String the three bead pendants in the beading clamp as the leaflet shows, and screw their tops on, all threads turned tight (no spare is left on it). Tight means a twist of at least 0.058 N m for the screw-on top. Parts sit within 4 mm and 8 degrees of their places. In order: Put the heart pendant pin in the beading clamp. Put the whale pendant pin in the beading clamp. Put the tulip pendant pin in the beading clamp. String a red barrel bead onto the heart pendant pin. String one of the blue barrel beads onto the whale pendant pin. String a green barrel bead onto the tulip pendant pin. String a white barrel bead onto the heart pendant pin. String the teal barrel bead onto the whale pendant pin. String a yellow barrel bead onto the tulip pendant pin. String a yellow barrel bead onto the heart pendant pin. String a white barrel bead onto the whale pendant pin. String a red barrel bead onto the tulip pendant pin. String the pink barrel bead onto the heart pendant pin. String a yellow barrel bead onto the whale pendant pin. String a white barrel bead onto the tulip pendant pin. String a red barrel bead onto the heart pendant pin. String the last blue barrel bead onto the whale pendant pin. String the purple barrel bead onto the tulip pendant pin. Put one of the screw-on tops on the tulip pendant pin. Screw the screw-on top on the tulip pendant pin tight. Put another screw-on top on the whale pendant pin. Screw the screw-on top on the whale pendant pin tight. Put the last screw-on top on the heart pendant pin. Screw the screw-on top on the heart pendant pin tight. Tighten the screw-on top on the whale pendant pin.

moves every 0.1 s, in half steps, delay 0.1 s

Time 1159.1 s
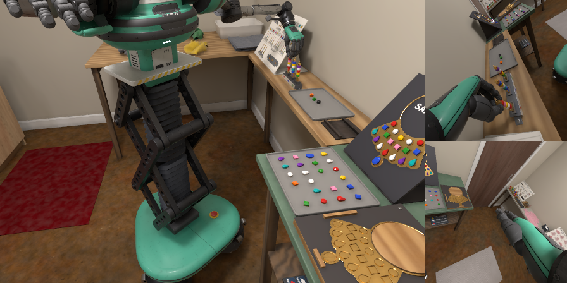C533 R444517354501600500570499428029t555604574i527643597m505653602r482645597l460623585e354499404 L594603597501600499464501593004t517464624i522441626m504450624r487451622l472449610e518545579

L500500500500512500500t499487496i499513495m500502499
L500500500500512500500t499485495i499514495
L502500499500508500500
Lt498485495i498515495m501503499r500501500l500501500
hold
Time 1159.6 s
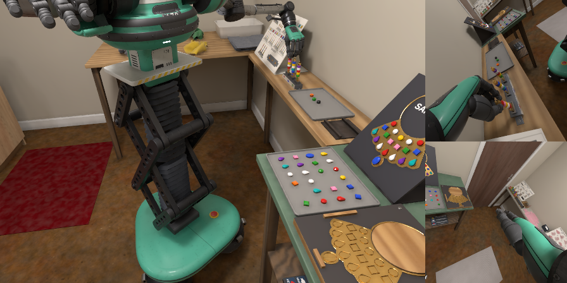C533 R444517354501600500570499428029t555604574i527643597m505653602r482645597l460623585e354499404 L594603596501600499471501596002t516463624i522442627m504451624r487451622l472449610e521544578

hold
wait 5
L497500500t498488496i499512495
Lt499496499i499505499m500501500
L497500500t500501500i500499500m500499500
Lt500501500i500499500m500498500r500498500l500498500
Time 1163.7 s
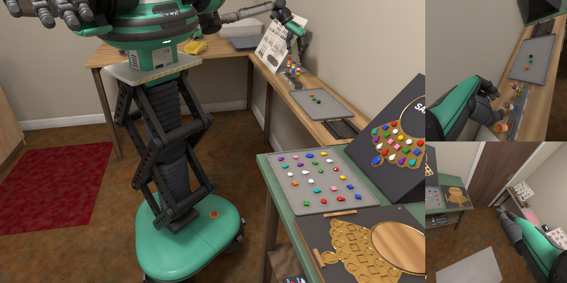C533 R444517354501600500570499428029t555604574i527643597m505653602r482645597l460623585e354499404 L595595582501600500415501552028t515475624i521432625m504432625r487431622l472430609e495556577

hold
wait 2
L499516498
L499532498
L500538500
L502534499
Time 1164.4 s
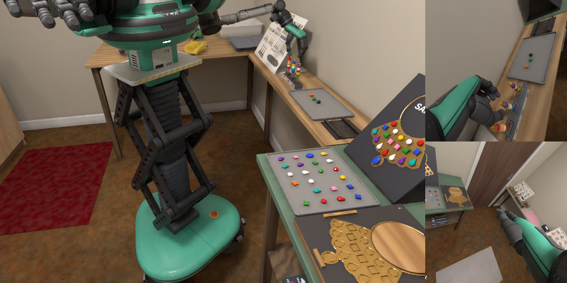C533 R444517354501600500570499428029t555604574i527643597m505653602r482645597l460623585e354499404 L595599582501600500415501552028t515475624i521432625m504432625r487431622l472430609e495557576

L502520499
L500508500
hold
hold
L500500500
hold
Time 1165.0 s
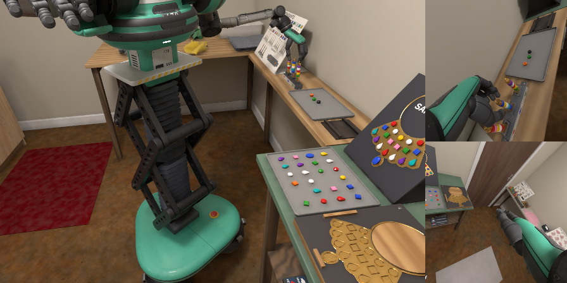C533 R444517354501600500570499428029t555604574i527643597m505653602r482645597l460623585e354499404 L595603582501600500415501552028t515475624i521432625m504432625r487431622l472430609e495558575

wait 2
Lt500498500r500502500l500501500
L502498499498500501500t501493499i500503500m500502500
Lt500498500i500501500m500501500
Lt501494499i500504500m500502500r500505500l500505500
L500500497t500499501i500503500m500504500r500505500
Lt500498501i500504500m500505500r500505500l500506500
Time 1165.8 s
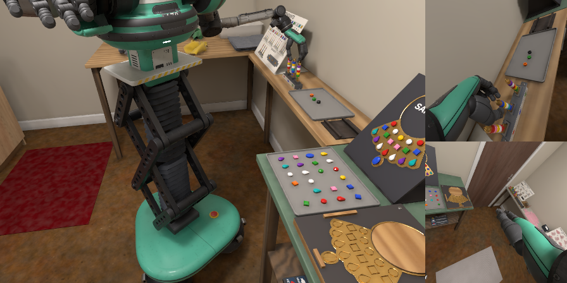C533 R444517354501600500570499428029t555604574i527643597m505653602r482645597l460623585e354499404 L595603582500600499415501552019t516469624i521436625m504434625r487436622l472434609e496558575

Lt499498501i500505500m500505500r500505500l501506500
Lt499496500m500505500r500505500l501506500
Lt500495500i500505500m500505500r500505500l500506500
Lt500495500i500505500m500505500r500506500l500506500
Lt500499500i500503500m500505500r500506500l500506500
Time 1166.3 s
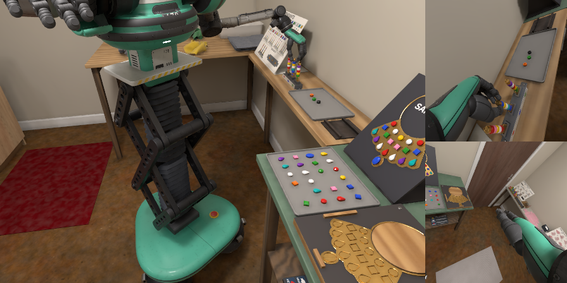C533 R444517354501600500570499428029t555604574i527643597m505653602r482645597l460623585e354499404 L595603581500600499415501552010t515466625i521441626m504442625r487443622l472443610e496558575

Lt500500499i500500499m500505500r500506500
Lm500505500
Lt500496499i500503499m500500499
Lt501489498i499506499m500500499
Lt501485496i499508498m500501498
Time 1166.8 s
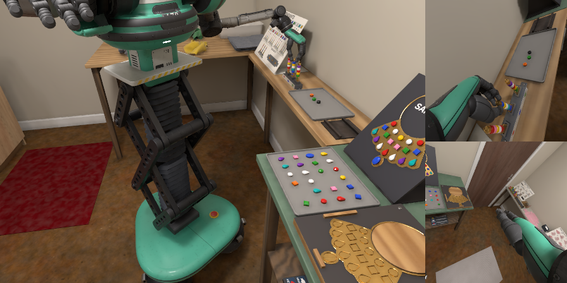C533 R444517354501600500570499428029t555604574i527643597m505653602r482645597l460623585e354499404 L595603581500600499415501552007t515465624i521442625m504446625r487449622l473447609e496558575

Li499508498m500503499
Li500509497l500501500
Lt502489497i500510497
hold
hold
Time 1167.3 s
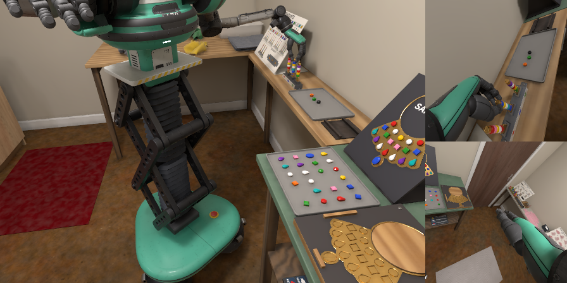C533 R444517354501600500570499428029t555604574i527643597m505653602r482645597l460623585e354499404 L595603581500600499415501552005t515464624i522442626m504446625r487449622l472448609e496558575

hold
L500500500500506500500
L498500501502514499500
L500500500502526499500
L500500500500534500500
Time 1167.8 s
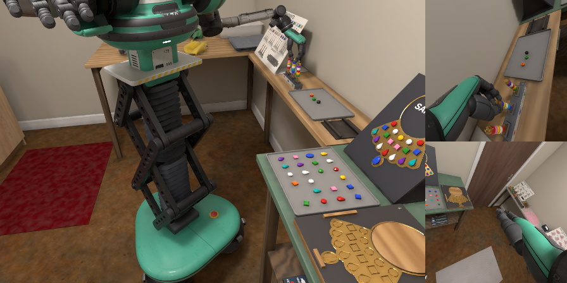C533 R444517354501600500570499428029t555604574i527643597m505653602r482645597l460623585e354499404 L595603582501600500421501561005t515464625i522442626m504447625r487449622l473448609e497558576

L500500500500538500500
L501500502500538500500
L500500500500538500500
L500500500500538500500
L500498500500538500500t498489496i498511496m501500500
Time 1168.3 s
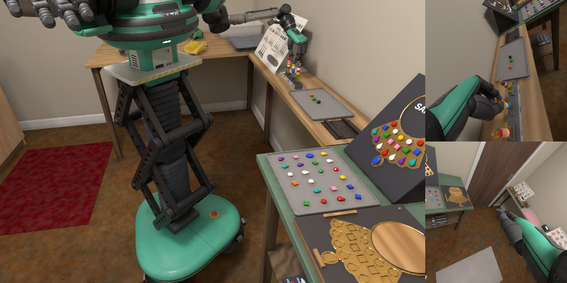C533 R444517354501600500570499428029t555604574i527643597m505653602r482645597l460623585e354499404 L595603582502600499447502585004t518463625i522441626m504448624r487449622l473448609e506554577

L500498500501538502500
L500500500501538502500
L501500502500538500500
L500500500500538500500t496489496m499498501
L500500500500536500500
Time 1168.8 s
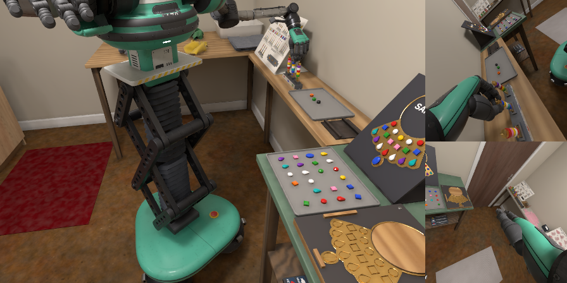C533 R444517354501600500570499428029t555604574i527643597m505653602r482645597l460623585e354499404 L595603582502600499481501598004t518463624i521440626m505448624r487449622l473448609e517550577

L500498500501530502500t496487495i500514495
L500498500501520502500t496486495m500499501
L500500500500510500500t498486495
Lt499486495i498514495m501503499r500501500
L500498500
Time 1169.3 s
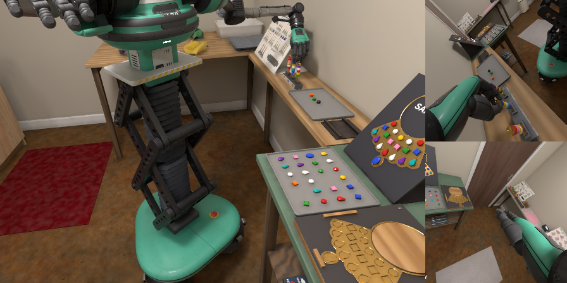C533 R444517354501600500570499428029t555604574i527643597m505653602r482645597l460623585e354499404 L595603582501600499497501600004t515462624i522441626m504446625r487450622l473448609e522547577

Lt499485495i498515495
Li499515494
hold
Li498515494
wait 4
L500500500501502502500t499488495i499511496m500501499
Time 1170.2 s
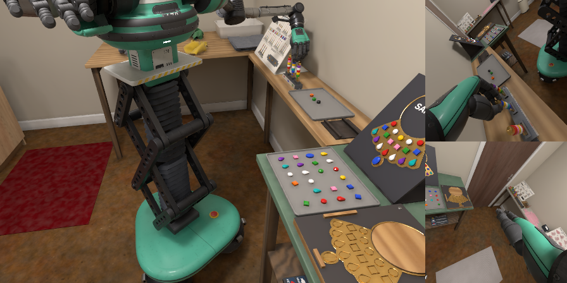C533 R444517354501600500570500428029t555604574i527643597m505653602r482645597l460623585e354499404 L595603582501600499497501600004t515462624i522441626m504446625r487450622l473448609e522547577

Lt499495499i500504499m500501500
Lt500501500i500499500m500499500
Lm500499500r500498500l500498500
Lt500502500i499499500m500497500r500497500l500497500
Lt500502499i500498499m500497500r500496500l500496500
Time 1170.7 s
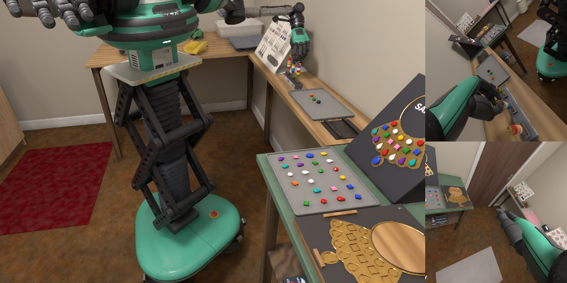C533 R444517354501600500570499428029t555604574i527643597m505653602r482645597l460623585e354499404 L595603582501600500497501600008t515465625i522439626m504445625r487449622l473446609e522547577

Lt500505499i500496499m500493500r500494500l500494500
L500500500t500509500i500491499m501490500r500485500l501490500
Lt500507500i499494500m500490500l500489500
Li499498500m500494500r500491500l500490500
Lr500497500
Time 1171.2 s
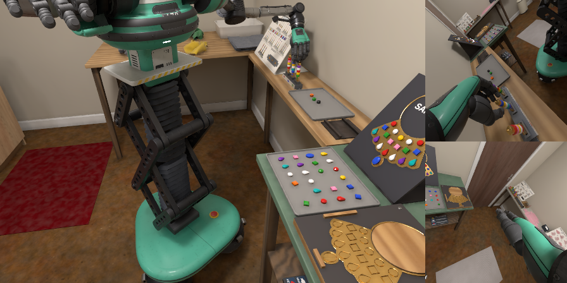C533 R444517354501600500570499428029t555604574i527643597m505653602r482645597l460623585e354499404 L595603582501600500498500600025t515473624i521432626m504433625r487434622l473433609e522547577

hold
hold
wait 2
L500500500498488501500
L500500500497472500500
L499500498500454500500e451520508
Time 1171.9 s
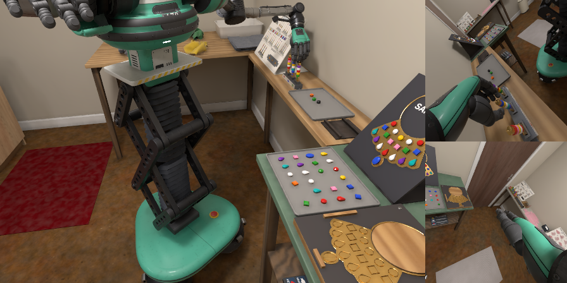C533 R444517354501600500570500428029t555604574i527643597m505653602r482645597l460623585e354499404 L595603582500600499491501600025t515473624i521433625m504433625r487433622l473431609e520548577

L499498498500440500500
L499498498500434500500
L499500498500432500500
L500500500500432500500
L500500500500434500500
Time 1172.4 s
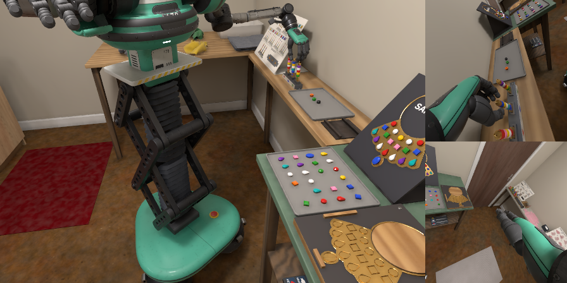C533 R444517354501600500570499428029t555604574i527643597m505653602r482645597l460623585e354499404 L595603581500600499438501579025t515473624i521433625m504433625r487433622l473431609e503556577

L500498500500448500500
L500498500499464498500t500498500i500503500m500503500r500503500l500503500e469506498
L500500500499482498500t500496500i500505500m500505500r500506500l500505500
Li500505500l500505500
L502500499t499496500i500505500m500505500r500506500l500506500
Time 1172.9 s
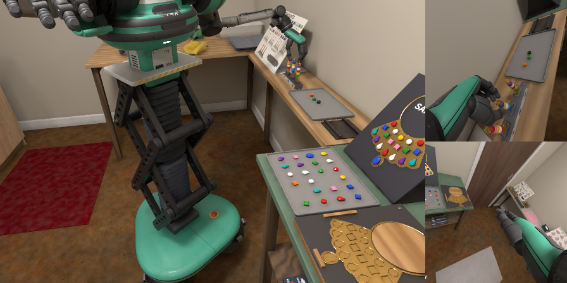C533 R444517354501600500570500428029t555604574i527643597m505653602r482645597l460623585e354500403 L595603581500600499415501552019t516471624i521436625m504436625r487437622l473434609e495558576

Li500505500m500505500r500506500l500506500
Lt500497500i500505500m500505500r500506500l500506500
Lt500497500i500506500m500505500r500506500l500506500
Lt500499501i500501500m500505500r500506500l500506500
Lt500501500m500505500l500505500
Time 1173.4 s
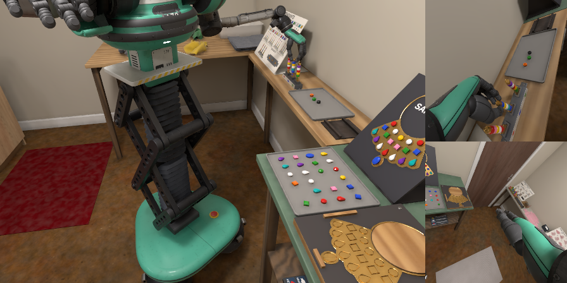C533 R444517354501600500570499428029t555604574i527643597m505653602r482645597l460623585e354500403 L595603581501600499415501552010t515468624i521442626m504444625r487446622l472443610e495558576

Lm500505500
Lt501492498i500507498m500500499r500502500l500503500
Lt501485496i500510497m500501498
Lt501486496
Lt501490497
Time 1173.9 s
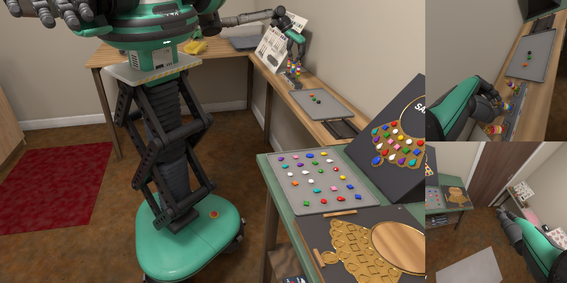C533 R444517354501600500570499428029t555604574i527643597m505653602r482645597l460623585e354500403 L595603581501600499415501552006t515465624i522443626m504447624r487450622l472448610e495558576

Lt502490497i499510497
hold
hold
L500500500501506502500
L500500500503514500500
L500500500503526500500
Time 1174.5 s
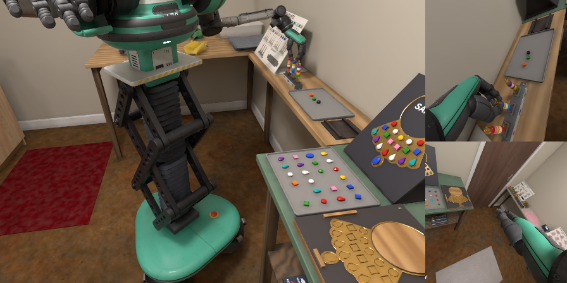C533 R444517354501600500570499428029t555604574i527643597m505653602r482645597l460623585e354500403 L595603581500600500417501556005t515465624i522443626m504447624r487450622l472449610e496557576

L500500500500534500500
L500500500500538500500
L500500500500538500500t501488496i499511496
L500500500500538500500t500487496i498512496m500501500r500501500l500501500
L500500500500538500500
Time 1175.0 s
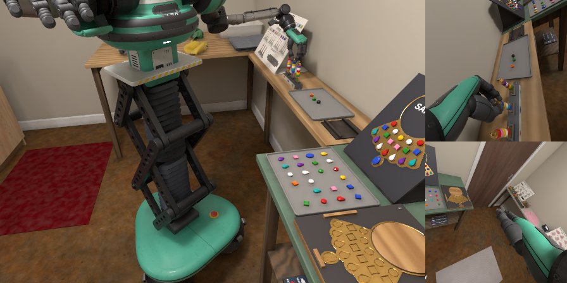C533 R444517354501600500570499428029t555604574i527643597m505653602r482645597l460623585e354500403 L595603581501600500441501581004t517464624i522443626m504448624r487450622l472449610e505554577

L502500499501538502500i499513495
L502500499501538502500
L500500500498538501500t498490497
L500500500498538501500
L500500500500538500500
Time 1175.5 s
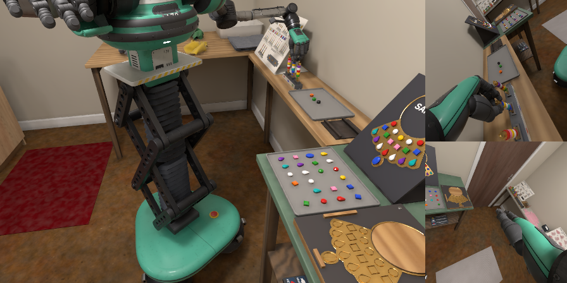C533 R444517354501600500570499428029t555604574i527643597m505653602r482645597l460623585e354500403 L595603581501600499474501597003t517464624i522444626m504449624r487451622l472450610e515550578

L500498500500536500500t498489497
L500498500500528500500t497487495i498513495
L502498499501520502500t497486495i497514495
L500498500501512502500t496485494i497514494m501500500
L500500500500504500500t496486495i498515494
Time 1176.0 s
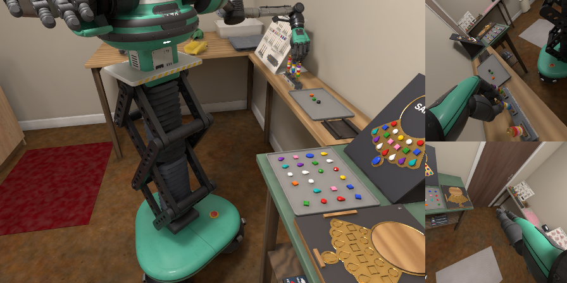C533 R444517354501600500570499428029t555604574i527643597m505653602r482645597l460623585e354500404 L595603581500600499497501600003t518463624i521442627m504449624r487451622l472450610e522547577

Lt495489496i499513495
Lt495492497i499512496m500499501
hold
Li498514495
hold
hold
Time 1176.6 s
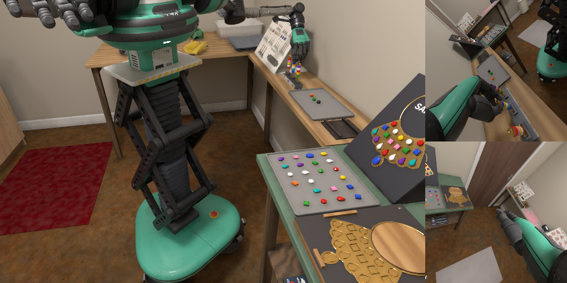C533 R444517354501600500570500428029t555604574i527643597m505653602r482645597l460623585e354500403 L595603581501600499497501600004t515464624i521442627m504449624r487451622l472450610e522547577

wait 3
Lt498492498i500512496
L500500503500502500500t499497499i500504498m500499500
Lt500501500i500499500
Li499498500m500499500r500498500l500498500
Lt500502500i499498500m500498500r500497500l500497500
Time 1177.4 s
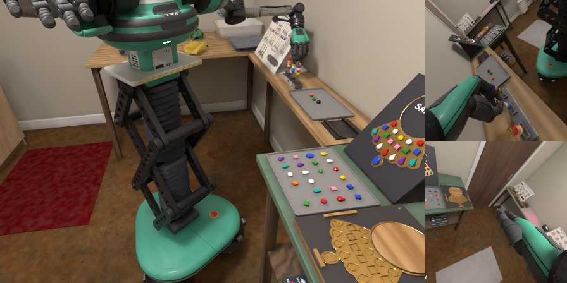C533 R444517354501600500570499428029t555604574i527643597m505653602r482645597l460623585e354500403 L595603581500600499498501600007t515466624i521440627m504448624r487451622l472449610e522547577

L500500500t500502500i499498500m500497500r500496500l500496500
Lt500505500i500495500m500493501r500494500l500495500
Lt500508500i500492499m500487501r500486500l500487500
Lt500506500i500494499r500487500
Lt500503500i500497499r500489500l500492500
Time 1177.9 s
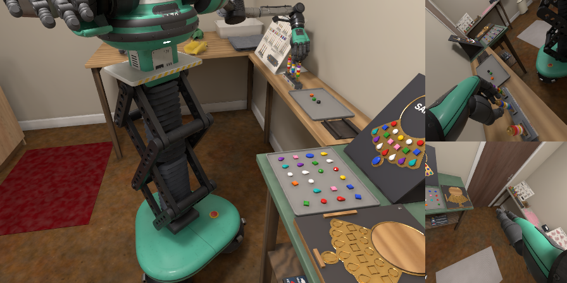C533 R444517354501600500570499428029t555604574i527643597m505653602r482645597l460623585e354500403 L595603581501600499498501600024t515473624i521433626m504436625r487437622l472437610e522547577

Li500500499m500497500l500494500
hold
hold
hold
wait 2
L500498500500486500500
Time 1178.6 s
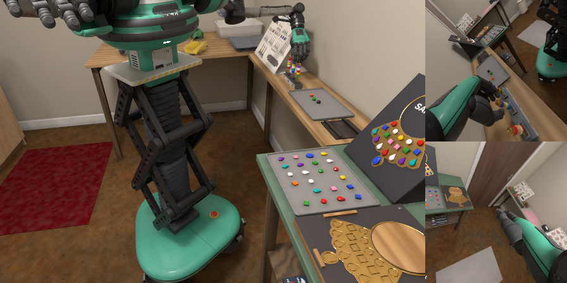C533 R444517354501600500570499428029t555604574i527643597m505653602r482645597l460623585e354500403 L595603581501600499498501600026t515473624i521433625m504433625r487432622l472431610e522547577

L500498500499470498500
L500500500499454498500e448518508
L499500498500440500500
L497498500500434500500
L500498500500432500500
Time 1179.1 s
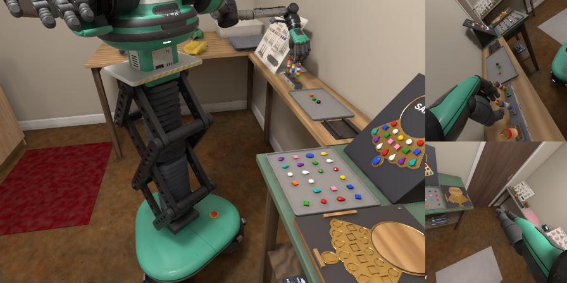C533 R444517354501600500570499428029t555604574i527643597m505653602r482645597l460623585e354500403 L595603581501600499459501591026t515473624i521433625m504433625r487432622l472431610e509552578

L500500500500432500500
L500500500500436500500
L500500500499448498500
L500498500499464498500t500497500i500501500m500502500r500504500l500504500
L500500500500482500500t500495500i500503500m500504500r500506500l500506500
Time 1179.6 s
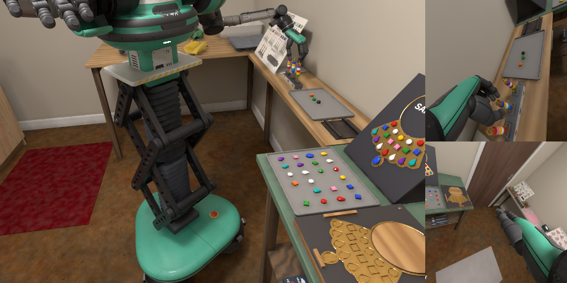C533 R444517354501600500570500428029t555604574i527643597m505653602r482645597l460623585e354500403 L595603582501600499417501556026t515473624i521433625m504433625r487432622l472431610e496557576

Lt500495500r500506500l500506500
Lt500496500i500503500m500504500r500506500l501507499
Lt500497500i500503500m500504500r500506500l501507500
Lt500497500i500503500m500504500r500506500l500506500
Lt500496500i500503500m500504500r500506500l500505500
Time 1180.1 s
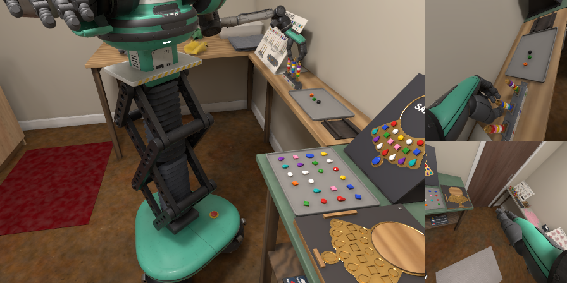C533 R444517354501600500570500428029t555604574i527643597m505653602r482645597l460623585e354500403 L595603582501600499414501552014t515467624i520437625m504439625r487442622l473441609e495558576

Lt500496500i501503500m500504500r500506499l500505500
Lt500496500i501503500m500504500
Lt500501500i500499500m500505500
Lm500505500
Lt500498499i499500500m501500500r500499500l500498500
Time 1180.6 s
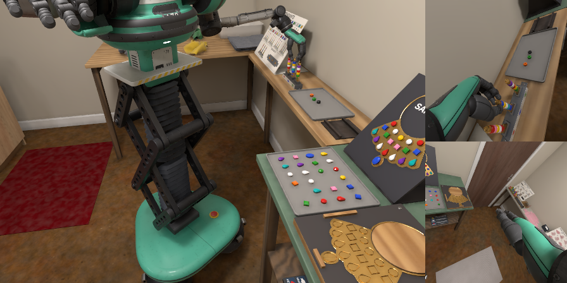C533 R444517354501600500570499428029t555604574i527643597m505653602r482645597l460623585e354500403 L595603582501600499415501552008t515465625i521439625m504445625r487449621l472447610e495558576

Lt500491498i500504499m500500499
Lt501488497i500506499m500500499
Lt501492498i500505499
Li500506498
Lt501493498i500508498
